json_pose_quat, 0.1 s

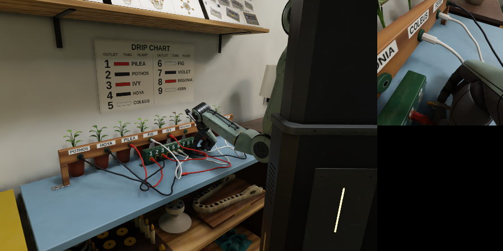R 512 306 800, 14 40 -91, 61 -75 -24, 0, tips 20 41 129, 25 66 131, 8 54 75, -13 52 67. Base. Camera -625 328 1263, 96 2 -28, 3 -100 1
{"arm": {"position": [0.512, 0.306, 0.800], "rotation": [0.171, -0.927, -0.307, -0.130], "gripper": 0.000, "thumb": [0.020, 0.041, 0.129], "index": [0.025, 0.066, 0.131], "middle": [0.008, 0.054, 0.075], "ring": [-0.013, 0.052, 0.067]}, "base": [0.000, 0.000, 0.000]}

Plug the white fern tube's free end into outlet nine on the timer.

{"arm": {"position": [0.514, 0.308, 0.801], "rotation": [0.168, -0.933, -0.289, -0.131], "thumb": [0.023, 0.052, 0.124], "index": [0.027, 0.056, 0.125], "ring": [-0.013, 0.052, 0.068]}}
